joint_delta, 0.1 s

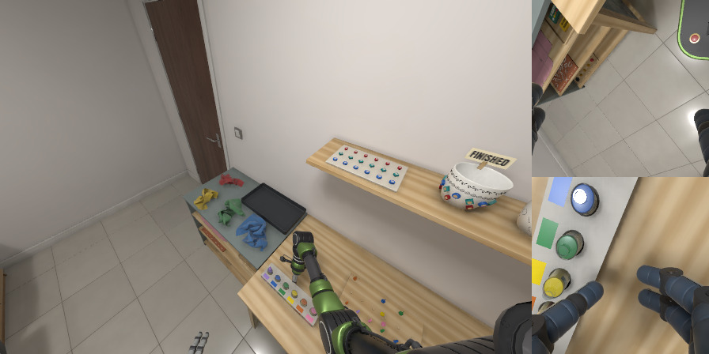R joints -5 12 69 13 -113 21, 486 -164 894, 11 1 -99, 96 -26 11, 29, tips 0 -24 145, 12 23 147, -12 23 146. L joints -6 -56 137 0 -92 1, 167 212 1011, 48 -5 -88, -87 8 -48, 126, tips 0 75 145, 12 -74 147, -12 -74 147. Torso joints 829. Base. Camera 116 -3 1845, 76 -3 -65, -4 -100 0

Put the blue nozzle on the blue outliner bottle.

R584457546312486204501t500500500i500500500m500500500 L501500500500500500500 B500500500
